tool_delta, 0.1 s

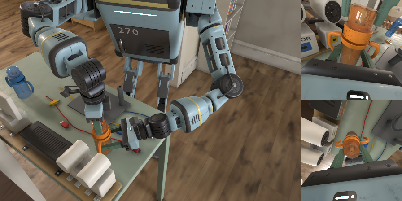R -164 593 495, -1 100 0, -9 0 100, 48. L -162 683 496, -97 21 -15, -15 0 99, 58. Base. Camera 739, 1 70 72, 100 -1 0

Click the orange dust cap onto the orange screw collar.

R500500499500500500516 L499500500500500500513 B500500500
